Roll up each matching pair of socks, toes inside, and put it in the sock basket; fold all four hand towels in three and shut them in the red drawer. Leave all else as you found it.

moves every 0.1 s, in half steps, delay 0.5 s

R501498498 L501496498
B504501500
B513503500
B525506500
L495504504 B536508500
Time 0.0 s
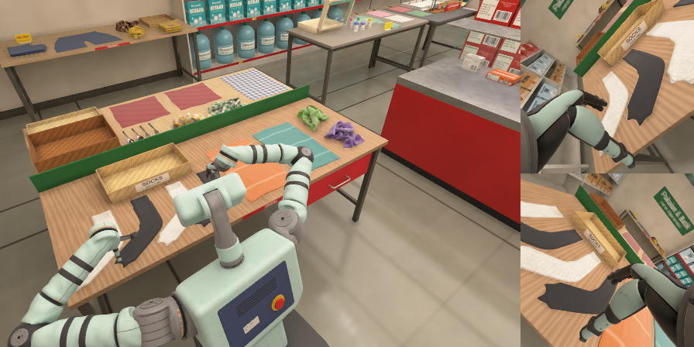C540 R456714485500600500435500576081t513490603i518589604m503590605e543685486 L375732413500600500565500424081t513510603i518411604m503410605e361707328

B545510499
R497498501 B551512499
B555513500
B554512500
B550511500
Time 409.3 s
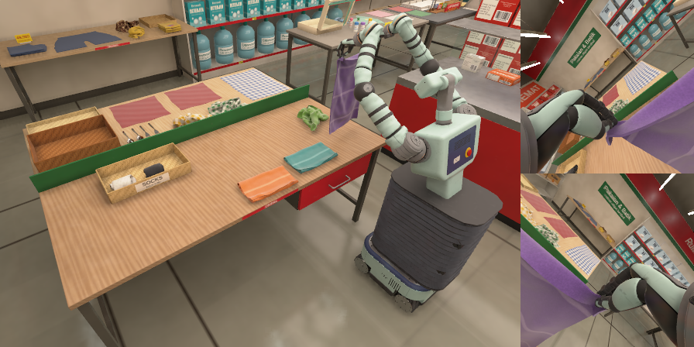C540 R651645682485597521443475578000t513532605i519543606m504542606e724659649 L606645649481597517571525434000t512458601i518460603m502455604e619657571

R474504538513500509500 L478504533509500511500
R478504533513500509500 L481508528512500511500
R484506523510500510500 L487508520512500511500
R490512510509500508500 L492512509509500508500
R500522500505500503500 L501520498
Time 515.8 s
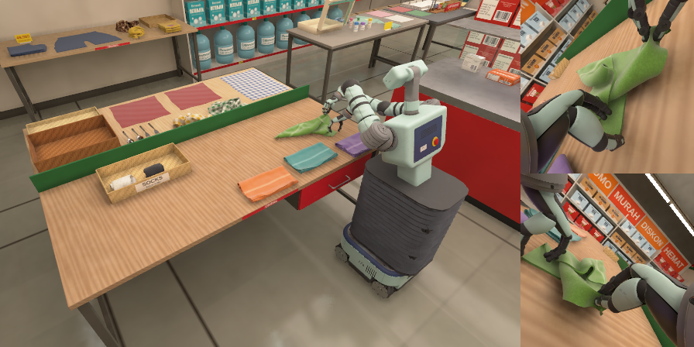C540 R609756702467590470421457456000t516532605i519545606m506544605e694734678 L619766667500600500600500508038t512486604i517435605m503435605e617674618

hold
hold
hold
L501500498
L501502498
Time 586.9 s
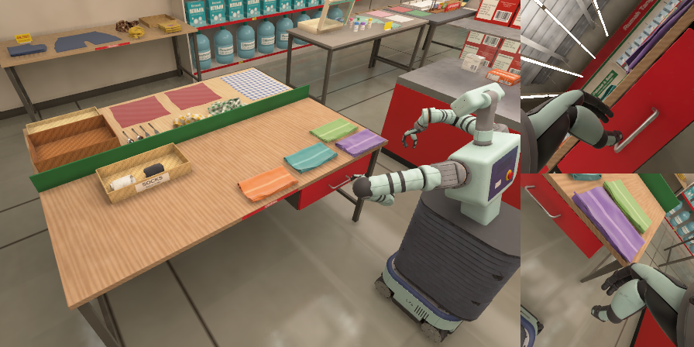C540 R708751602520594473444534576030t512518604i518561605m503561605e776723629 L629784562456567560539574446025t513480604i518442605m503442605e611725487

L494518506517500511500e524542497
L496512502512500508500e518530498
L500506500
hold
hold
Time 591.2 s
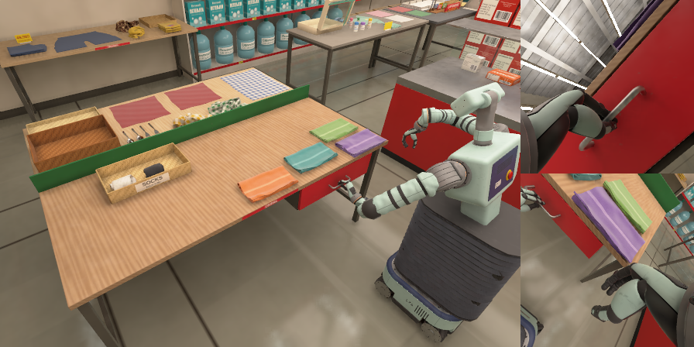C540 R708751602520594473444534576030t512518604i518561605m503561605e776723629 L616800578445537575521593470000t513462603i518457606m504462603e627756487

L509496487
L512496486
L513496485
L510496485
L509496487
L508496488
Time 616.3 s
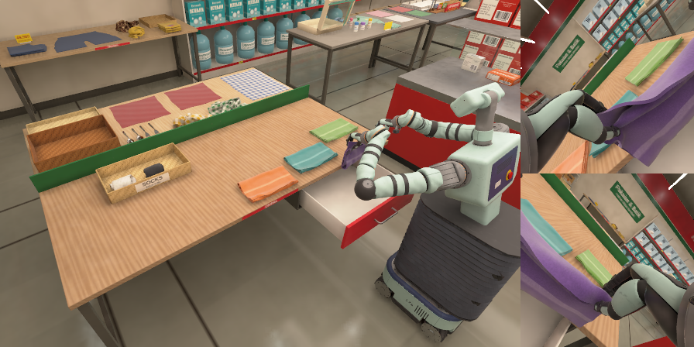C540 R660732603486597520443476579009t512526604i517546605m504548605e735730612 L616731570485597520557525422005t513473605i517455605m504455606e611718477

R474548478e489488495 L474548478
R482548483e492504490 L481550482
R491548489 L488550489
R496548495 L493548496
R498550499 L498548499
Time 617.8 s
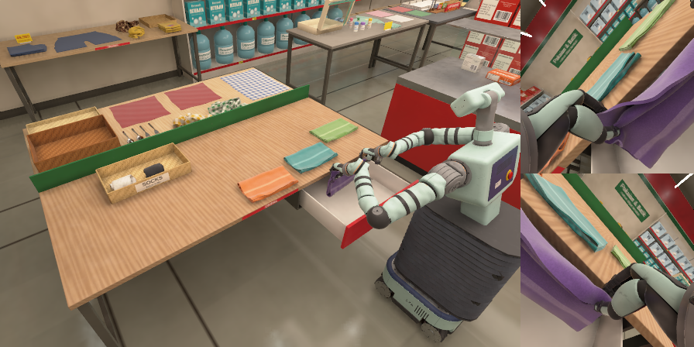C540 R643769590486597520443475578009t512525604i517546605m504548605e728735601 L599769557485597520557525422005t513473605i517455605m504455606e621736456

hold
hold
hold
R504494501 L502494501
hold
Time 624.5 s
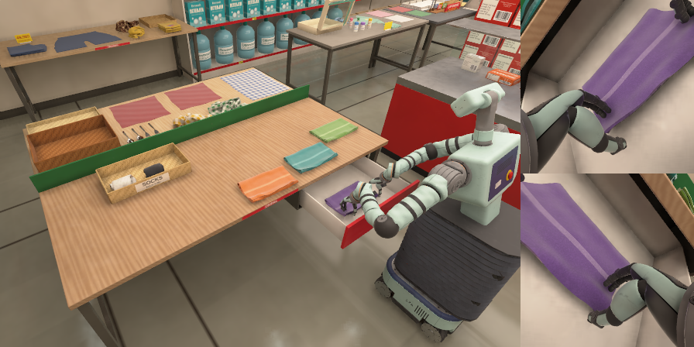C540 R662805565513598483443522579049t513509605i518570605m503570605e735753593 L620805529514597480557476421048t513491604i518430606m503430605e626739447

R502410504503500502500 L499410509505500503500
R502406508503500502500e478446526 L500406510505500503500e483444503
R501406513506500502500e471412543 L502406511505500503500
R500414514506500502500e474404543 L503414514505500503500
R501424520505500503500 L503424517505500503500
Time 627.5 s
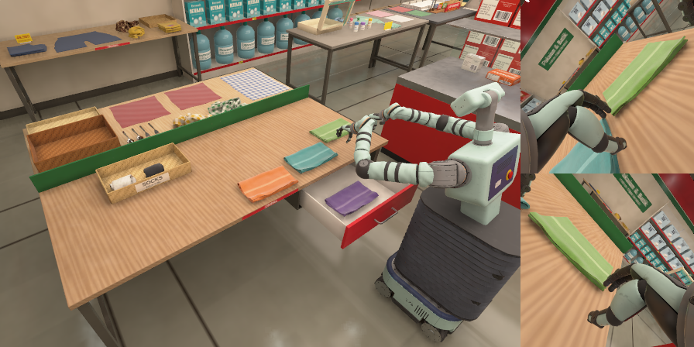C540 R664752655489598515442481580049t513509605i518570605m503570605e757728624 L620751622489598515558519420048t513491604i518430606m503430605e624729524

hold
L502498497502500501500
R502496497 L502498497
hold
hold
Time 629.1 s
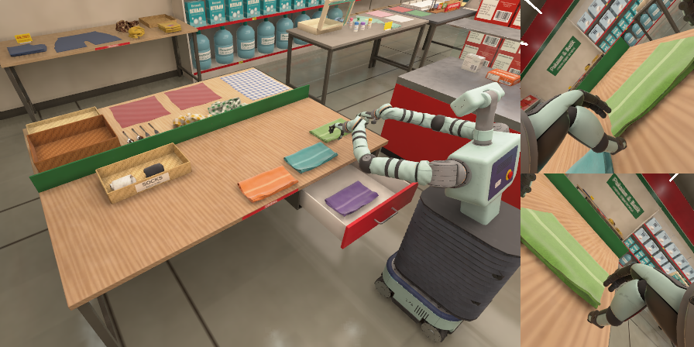C540 R657755667485596521443474578049t513509605i518570605m503570605e750726622 L612755635484596521557527422048t513491604i518430606m503430605e630728532

R493524510 L493522510
R496524507 L497522505
R498518503 L496518502
R501512498 L500514500
R504504498
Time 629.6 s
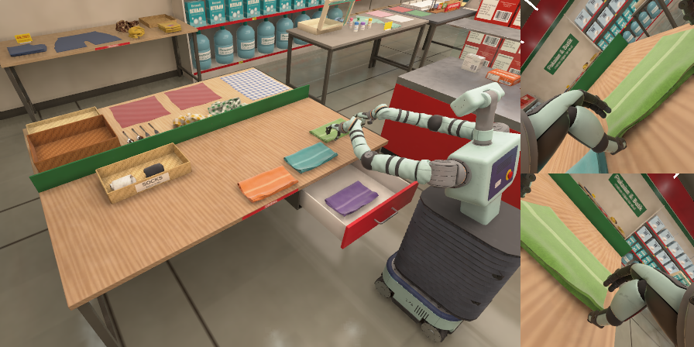C540 R653760672486597520443476578049t513509605i518570605m503570605e744725619 L609760639485597520557525422048t513491604i518430606m503430605e633727537

R502498497 L502498497
R502496497
hold
hold
hold
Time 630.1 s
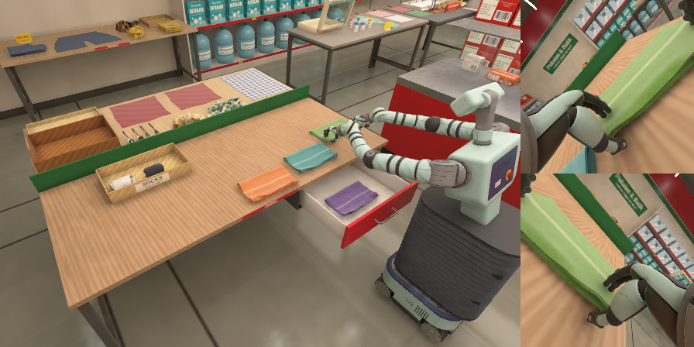C540 R652766674486597520443476578049t513509605i518570605m503570605e741726617 L607766641485597520557525421048t513491604i518430606m503430605e637727540

hold
R505496496 L503494495
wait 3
R501496498t500505500i500495500m500495500 Lt500495500i500504500m500505500
L501498498
R501496498i500495500m500495500 L500498500i500505500m500505500
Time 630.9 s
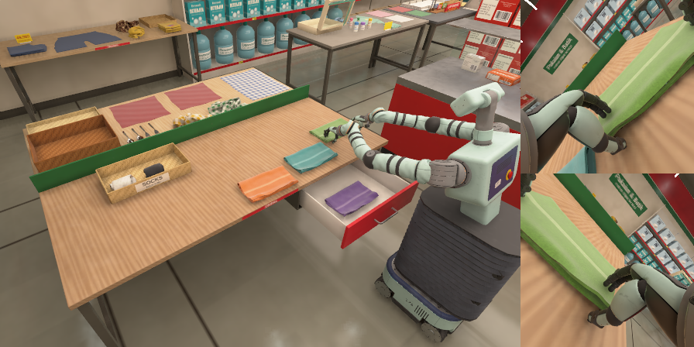C540 R652766674486597520443475578048t513509605i518570605m503570605e741726617 L607766641485597520557525422048t513491604i518430606m503430605e637728540

R500496500t500504500i500495500m500495500 L500496500t500496500i500505500m500505500
R500496500t500504500i500495500m500495500 L500494500t500496500i500506500m500506500
R500496500t500504500i500495500m500495500 L500496500t500496500i500506500
Rt500504500i500495500m500495500 L502496501t500496500i500506500m500506500
R501496498t500504500i500495500m500495500 L502496501t500496500i500506500m500506500
R500496500t500504500i500495500m500495500 Lt500496500i500506500m500506500
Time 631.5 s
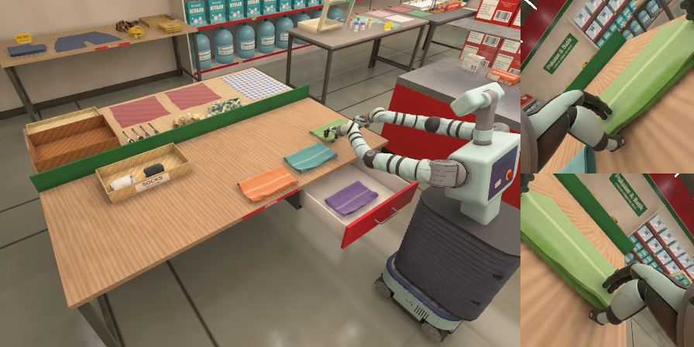C540 R652766674486597520443475578039t513513605i518565605m503565605e740726617 L607766642485597520557525422039t513486604i518435606m504435606e637727540

R502498501t500505500i500495500m500494500 L499496497t500496500i500506500m500506500
R503498499t500505500i500495500m500494500 L498498499t500496500i500506500m500506500
R501498498t499505500i500494500m500494500 Lt500495500i500507500m500506500
R501498498t499505500i500494500m500493499 L501496498t500495500i500507499m500506499
R501498498t499505500i500494500m500493499 L500496500t500495500i500507499m500507499
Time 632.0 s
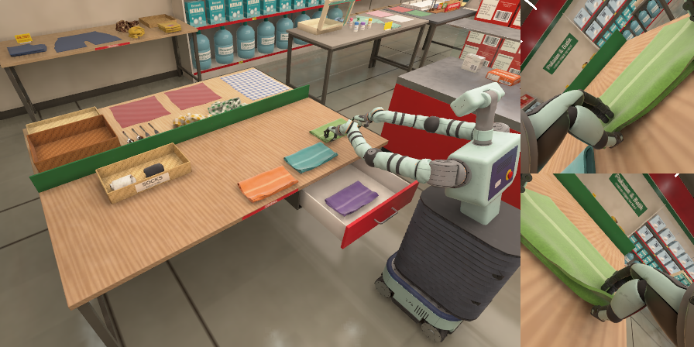C540 R651766675486597520443475578028t513518605i518558605m503559606e739725616 L607766643485597520557525422025t513481604i518443606m504443606e638726542

R500498500t500506499i500493499m500493499 L500498500t500495500i500507499m500507499
Rt500506499i500493499m500494499 L501498498t499494500
R503498499t500507499i500493499m500494499 L501498498t500495499i500506499m500506499
R503498499t500502499m500493499 L500498500t500497499m500506499
Ri500493499m501498499 Li499503499m500506499
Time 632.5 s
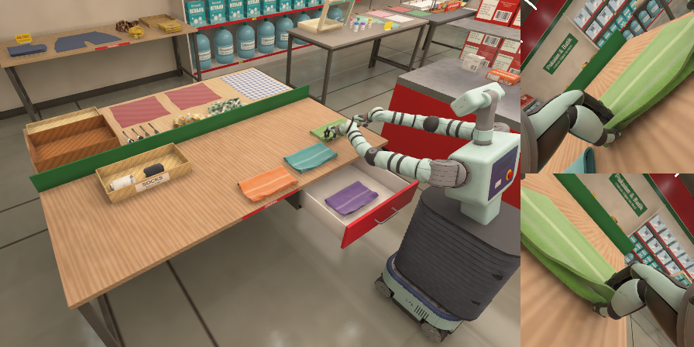C540 R650766676486597520443475578015t513524605i518551606m503552606e737724615 L606766644485597520557525422012t513476605i518452606m504450606e639725543

R504500498i500493498 Lm500506499
Lt500486497i499507497m500503498
Rt500508499m500496499 Lt501478493i499513495m501505496
Rt501516496i498491497m500494498 Lt502472490i498517493m501507495
Rt502524492i497486494m500491496
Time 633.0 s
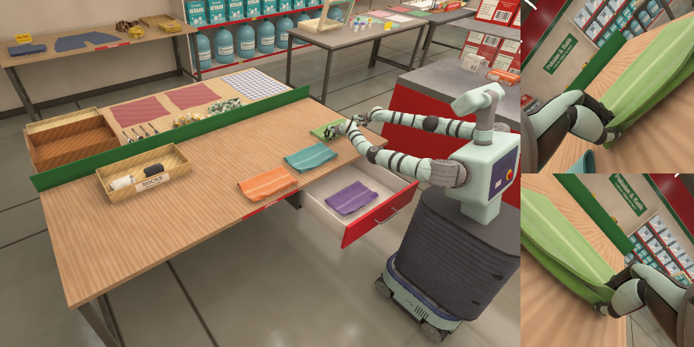C540 R650766677486597520443475578010t513524605i518545606m503547606e735723614 L605766645485597520557525422009t513477605i519455606m503456606e641724544

Rt502525491i497485493m500490496
Ri497485493
Rt502525490m501491496 Lt503474490i497515493m501508496
Ri496486493m501491496
Rm501490496
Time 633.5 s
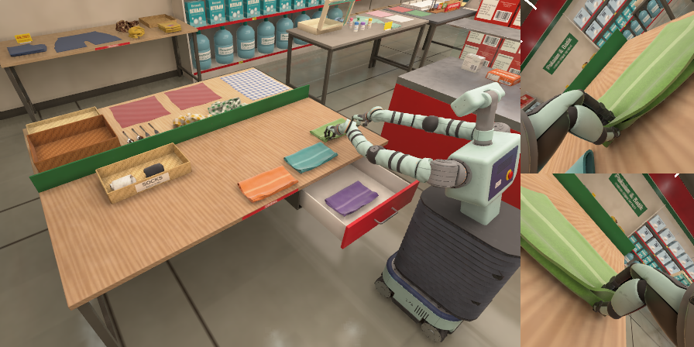C540 R650766677486597520443475578007t513525605i518543606m504547606e735723614 L605766645485597520557525422003t512474605i519458605m504458605e641724545

Rt502525491i497485493 Li498516492
hold
R504496498 L502494497
R504492498t503526490i498484492 L502488497m499509496
R504484498t503527490 L502480497
R504474498m502491495 L502474497
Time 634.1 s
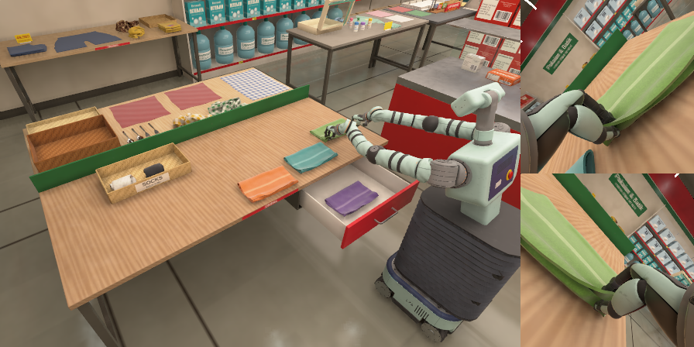C540 R650766677485597520443475578004t512526605i518541605m502544606e735723614 L605766645485597520557525422003t512473605i517458605m505458605e641724545

R502468497i498484492 L502468497
R502466497 L502466497
R504468498 L502468497
R504472498 L502472497
R504478498 L502478497
R503482495 L502482497
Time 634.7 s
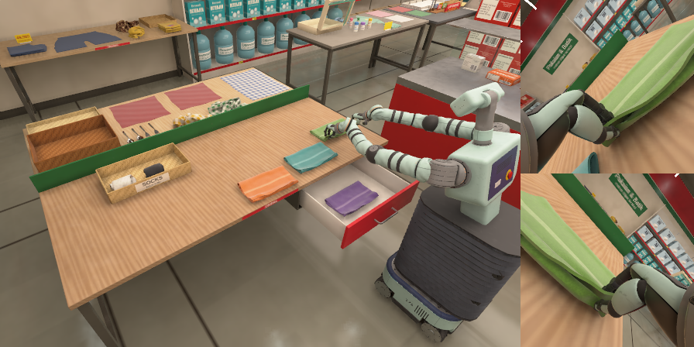C540 R649763678486597520443476578004t512526605i517541605m502543606e735722614 L605763645485597520557525422002t512473605i518458605m502459605e640723544

R503488495
L502494494
hold
hold
hold
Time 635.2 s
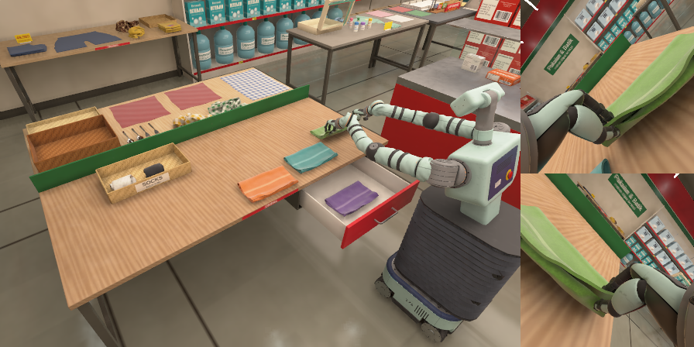C540 R649756678486597520443475578004t513527605i518542605m503543606e735719615 L605756646485597520557525422002t512473605i518458605m502459605e640720545

hold
R506496494 L504496493
hold
hold
hold
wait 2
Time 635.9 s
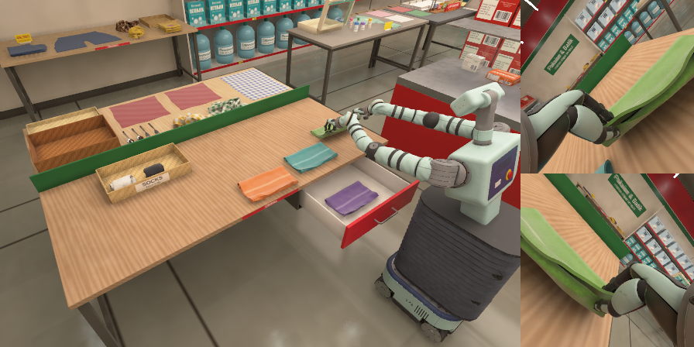C540 R649755678486597520443475578003t513527605i518542605m503543606e735718615 L605755646485597520557525422002t512473605i518458605m502459605e640720545

R501486498 L501486498
R499474502 L498474503
R498462506502500501500 L497462505502500501500
R498452506 L497454505
R499446502502500501500 L499446502502500501500
R501442498503500502500 L501440498
R506436492 L504438491502500501500
R513434485e513476513 L511436483
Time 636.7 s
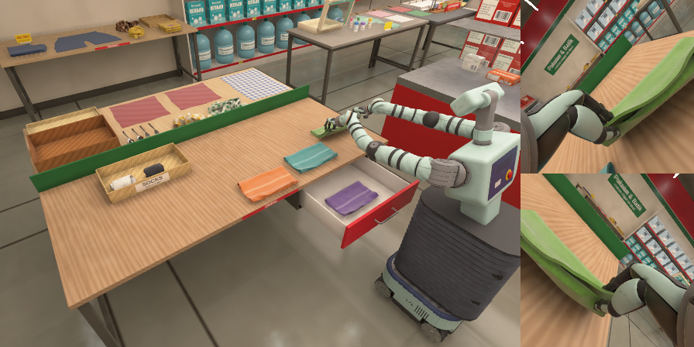C540 R648753679486597520443475578003t513527605i518542605m503543606e734717615 L604753646485597520557525422002t512473605i518458605m502459605e641718546

R517438475e524484521 L517438475
R521444469 L520444467e468496476
R524462465 L521462461
R524478461 L522478460
R526488455498500499500 L524488454
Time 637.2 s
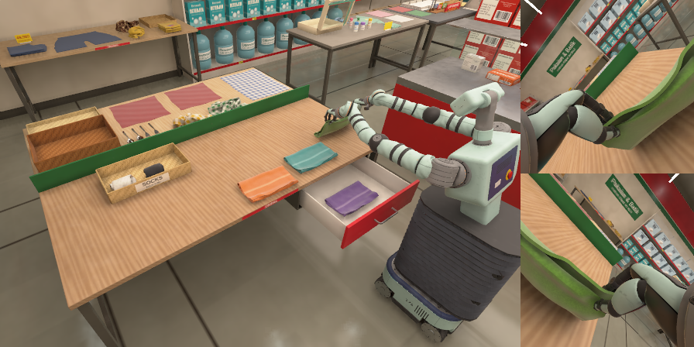C540 R647739680484596522443473578003t513527605i518542605m503543606e732709614 L603739648484596521556526422002t512473605i518458605m502459605e641710548

R529490447 L528490449
R529492443 L529492443
R530494438 L530494438
R528496437 L528496437
R526496440 L524498439497500498500
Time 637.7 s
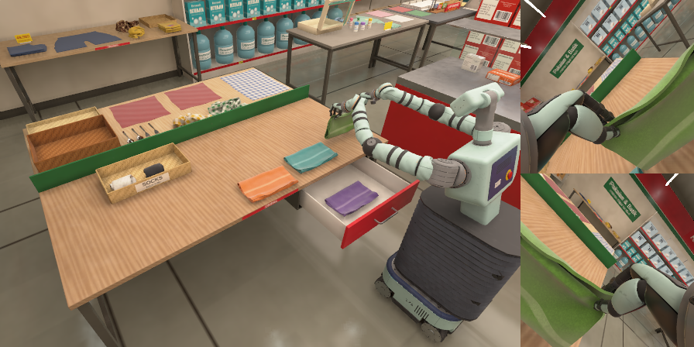C540 R652727672484596522443473578003t513527605i518542605m503543606e742709621 L608727640484596522556527422002t512473605i518458605m502459605e632711540

R520496441497500498500e512506503 L520498441e480506465
R515498442e504502501 L517498444
R510498442 L509498443
R506500441 L506500441
R500500440 L500500440
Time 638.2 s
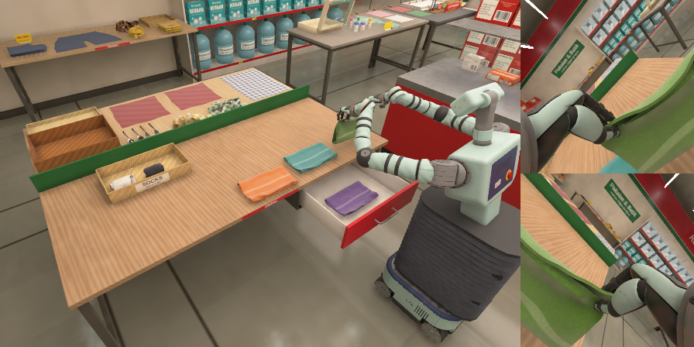C540 R660726657484596522443473578003t513527605i518542605m503543606e751715625 L615725625484596522556528422002t512473605i518458605m502459605e624718529

R497500437498500499500 L495500439
R492498437 L494500438
R489498437498500499500 L492500437
R489500437 L489502437497500498500
R488500439 L485502439
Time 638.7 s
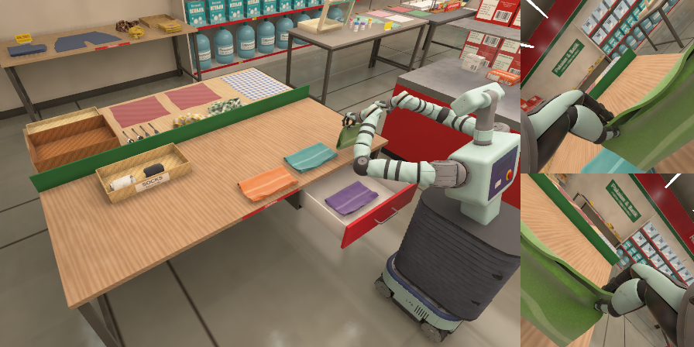C540 R663726642485596521443474578003t513527605i518542605m503543606e753716625 L619725609484596522556527422002t512473605i518458605m502459605e617720517

R489500442 L486500442
R486502442 L486502442
R484504441498500499500 L486504442
R483506440 L483506440
R483508440 L480510440
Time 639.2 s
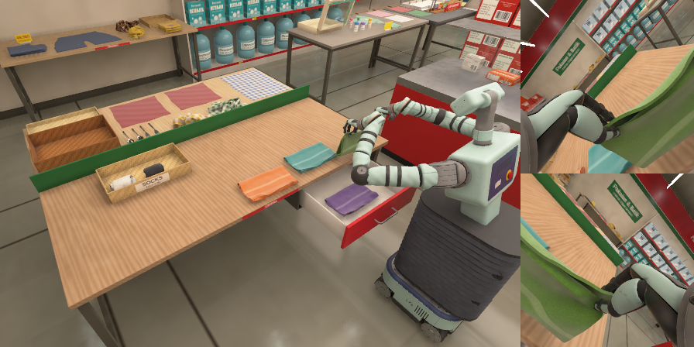C540 R661726625485597520443475578003t513527605i518542605m503543606e746717622 L617726592485597521556526422002t512473605i518458605m502459605e612720501

R482510442 L479512442
R481514446 L480514448
R482516452 L481516453
R484522460 L482520459
R485528468 L485526465
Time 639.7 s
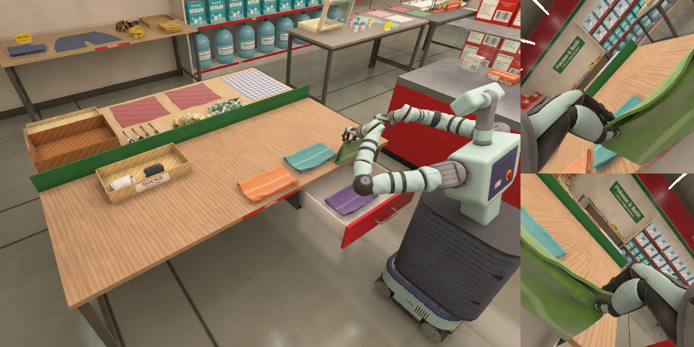C540 R656728609486597520443475578003t513527605i518542605m503543606e737718617 L612728576485597521556525421002t512473605i518458605m502459605e610718483

R486538471 L484538470e514524466
R485546473e488516482 L484548474
R487552477 L486554478
R492554483 L491556482
R498556489 L496556488
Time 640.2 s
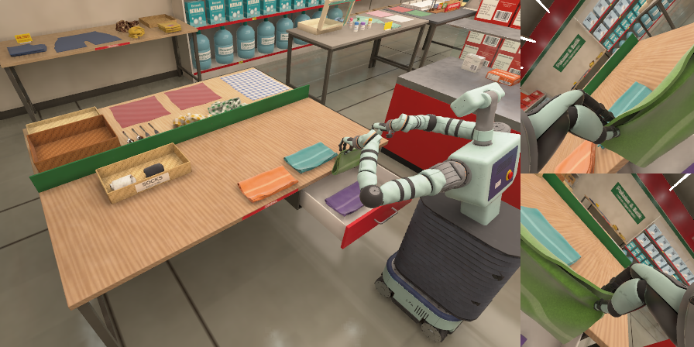C540 R650733595486597520443476579003t513527605i518542605m503543606e728719609 L606733562485597520556525421002t512473605i518458605m502459605e613716464

R502554494 L501554496
R504554498 L504554498
R504554498 L504552498
R504550498e506514499 L502550497
R503544499 L503544499
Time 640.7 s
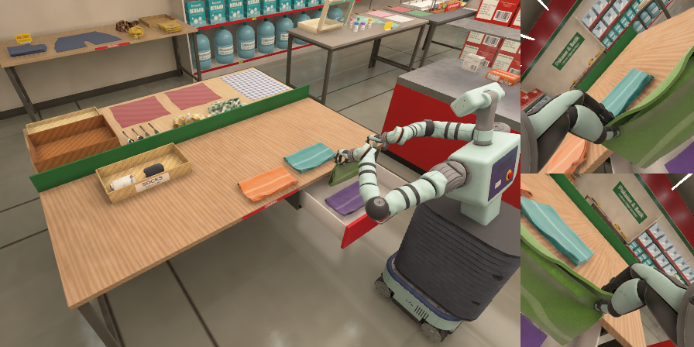C540 R646747588486597520443476579003t513527605i518542605m503543606e725725604 L602747556486597520557525421002t512473605i518458605m502459605e617723455

R504534501 L503534499
R506522499 L503522499
R503510499 L503510499
hold
R503496499
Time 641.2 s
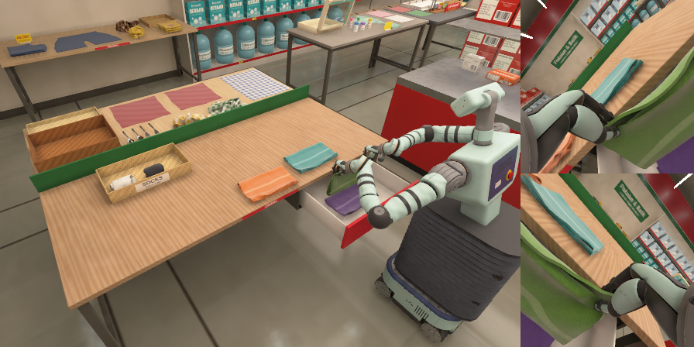C540 R646763587486597520443476578003t513527605i518542605m503543606e727732603 L602763555485597520557525421002t512473605i518458605m502459605e621734453

hold
hold
hold
R502496501 L502496501
R501496503 L501494503
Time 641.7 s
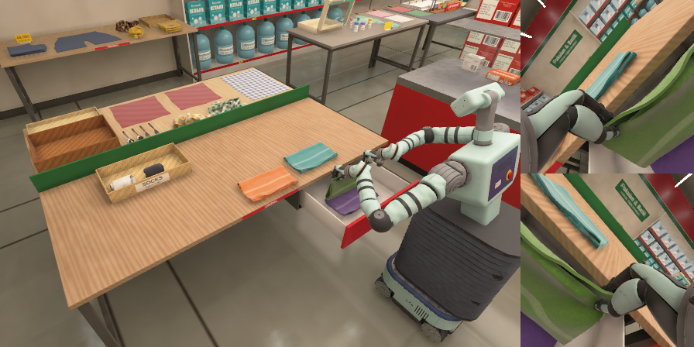C540 R646770587486597520443476579003t513527605i518542605m503543606e728734603 L602769555485597520557525421002t512473605i518458605m502459605e623738453

hold
hold
L503496499
hold
hold
hold
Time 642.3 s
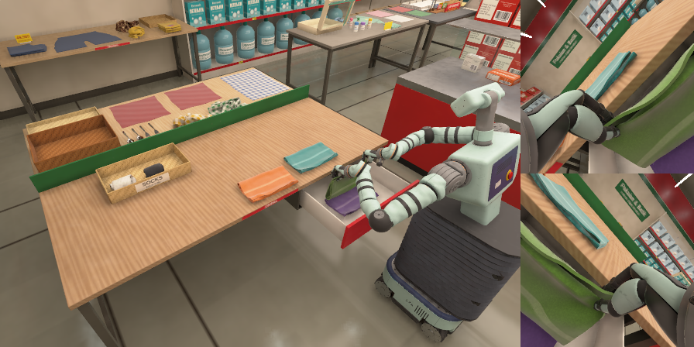C540 R646769588486597520443476579003t513527605i518542605m503543606e728734603 L601769555485597520557525421002t512473605i518458605m502459605e623738454

hold
hold
hold
hold
L502496501
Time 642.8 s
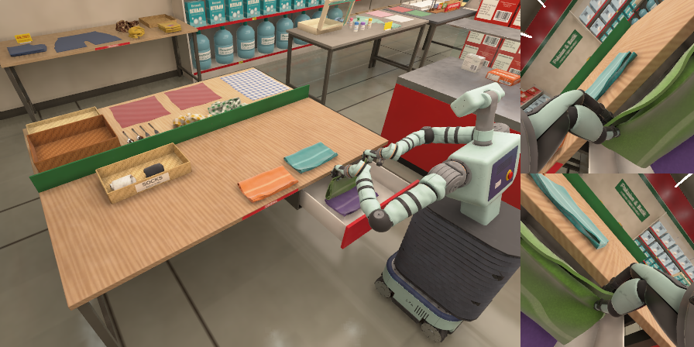C540 R646769588486597520443476579003t513527605i518542605m503543606e728734603 L601769556485597520557525421002t512473605i518458605m502459605e623738454

R501502503 L501502503
R497508508 L498508506
R496516509 L496516509
R497524508 L496524507
R501530503 L499530502
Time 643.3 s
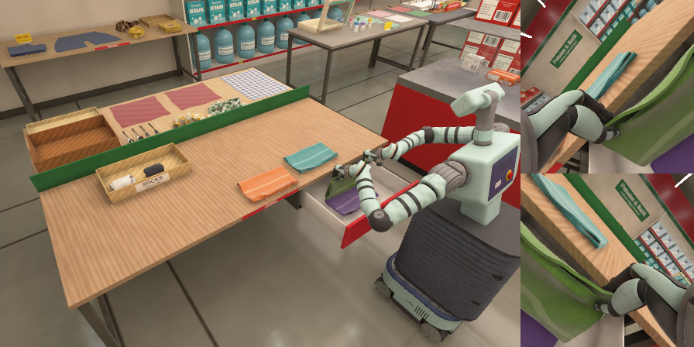C540 R646769588486597520443476579003t513527605i518542605m503543606e728734603 L601769556485597520557525421002t512473605i518458605m502459605e623738454

R504532498 L504532498
R508528491e501508496 L508528491
R513522485 L513520485
R518514476 L518516476
R526512469498500499500 L523512470498500499500
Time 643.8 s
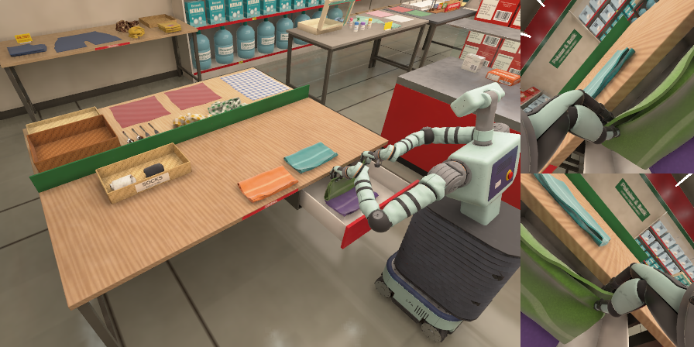C540 R644774590486597520443476579003t513527605i518542605m503543606e728735602 L600773557485597520557525421002t512473605i518458605m502459605e623741456

R526514469497500498500 L524514468497500498500
R522516471495500497500 L522516471495500497500
R520520475492500494500 L520518475492500494500
R518522476490500493500e502510494 L518522476490500493500
R518522476490500493500e501508496 L517522478490500493500t503474490
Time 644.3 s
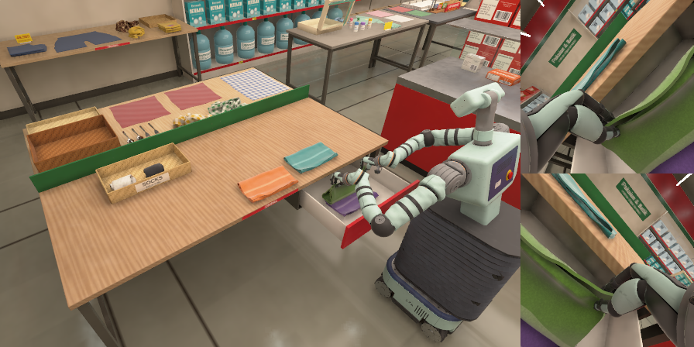C540 R647782587486597520443476579003t513527605i518542605m503543606e729738601 L602781554485597520557525421002t512473605i518458605m502459605e627745453

R518522476490500493500 L517524478490500493500
R517524478490500493500 L517524478490500493500
R516524480492500494500 L517524478490500493500
R516524480492500494500 L517524478490500493500
R517526478490500493500 L516524480490500493500
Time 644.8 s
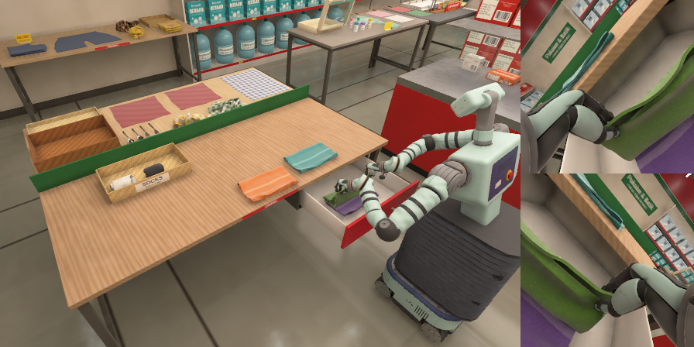C540 R652787579490598514442483580003t513527605i518542605m503543606e731744599 L608787547489598515557518420002t512473605i518458605m502459605e630744447

R517526478490500493500 L516524480490500493500
R516524480490500493500 L516524480490500493500
R515518481488500492500 L515520481488500492500
R513514485487500491500e501500498 L513516485488500492500
R511510488488500492500 L511510488490500493500
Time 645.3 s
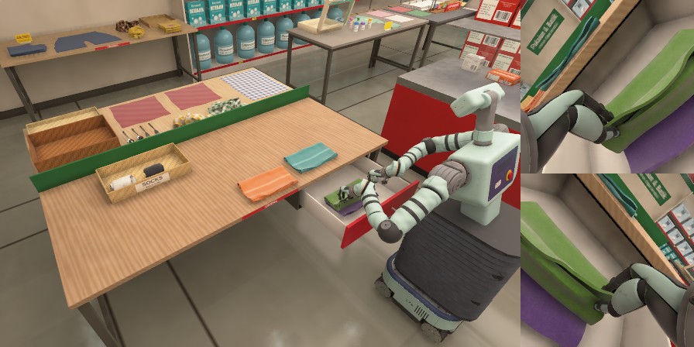C540 R657795573496600506441493581003t513526605i518541605m503543606e732748597 L612795540496600505558507419002t512473605i518459605m502459605e631744445

R508506491492500494500 L507506490492500494500
R506502494
R503498499
hold
hold
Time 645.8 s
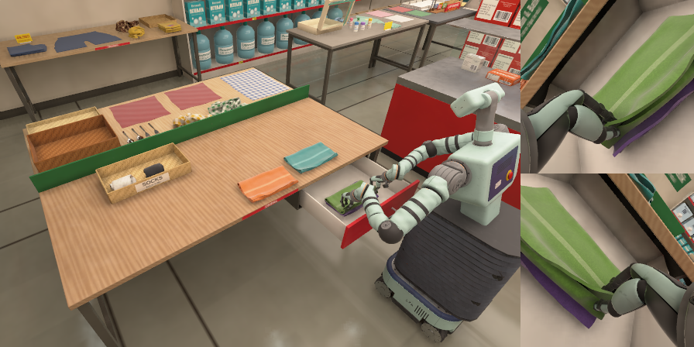C540 R661802567503600495441506581003t513526605i518541605m503543605e734751595 L616802535503600496558495419002t512473605i518459605m502460605e631744444

R503490499 L504490498
R504486498t502518493i499493496m501499498 L504486498t502482494i499507497m501500499
R505486496t500500498i500512501m500512500 L504486498t501500499i500487502m501485501
R505488496498500499500t500485499i500526501m501522501 L504488498498500499500t501515500i500474501m500477501
R504490498497500498500t500482499i500526500m500524500 L503490495497500498500t501519499i499473499m501476500
R504492498497500498500t500482500i499522499m501518500 L502492497495500497500t500518499i499480498m501485499
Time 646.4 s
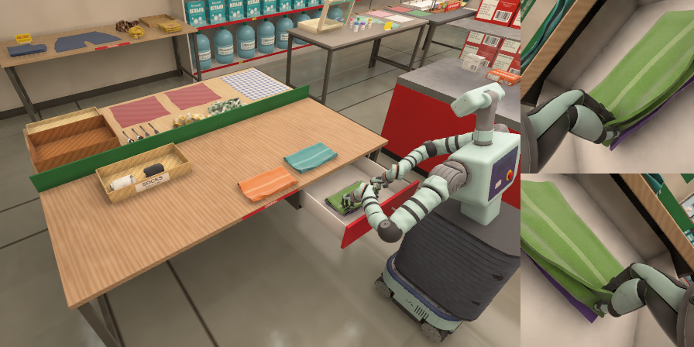C540 R662803566506599492442510581003t513526605i518541605m503543605e734751595 L617803534506600492558490419002t512474605i518459605m502460605e630743445

R505494496497500498500t500491500i499509499m500509499 L504492498t500509499i499491499m501490499
R503494495495500497500t500497500 L505494496497500498500t500503500
R502494497495500497500 L505494496495500497500m500497500
R504494498497500498500t500501500i500499500 L504494498495500497500i500501500
R505494496497500498500 L504492498497500498500
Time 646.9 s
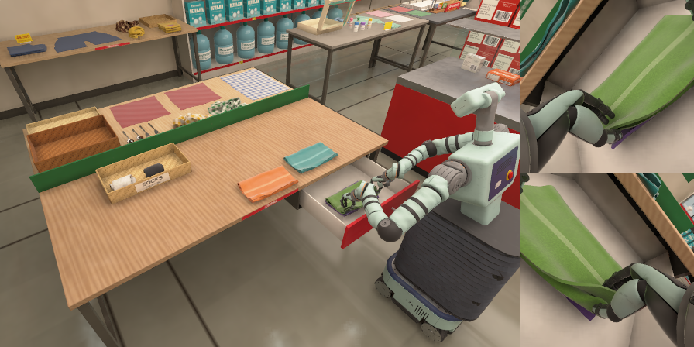C540 R662801565507599490442512580032t513517604i519561606m503561606e734751595 L618801533507599491558489419031t513483605i518439606m502440606e629741445

R505494496497500498500 L505494496497500498500
R505494496497500498500 L503494495497500498500
R505496496495500497500 L503494495495500497500
R505496496 L505496496
R505496496497500498500 L505496496497500498500
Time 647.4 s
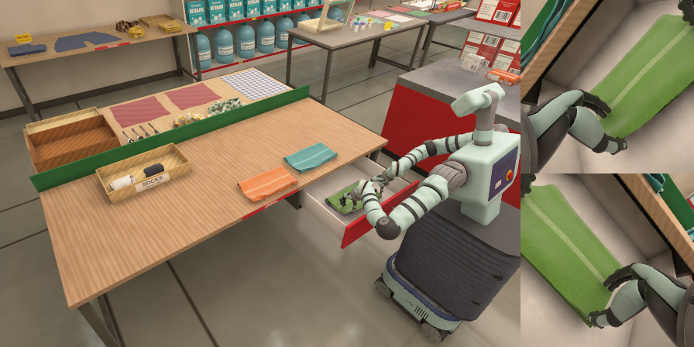C540 R663800564510599487442516580049t513509604i518570605m503570605e734750595 L618800532510599487558484420049t513492605i518430605m503430605e628739446

R505496496495500497500 L505496496495500497500
R503496495
R502496497498500499500 L502496497
R503496499
L503496499
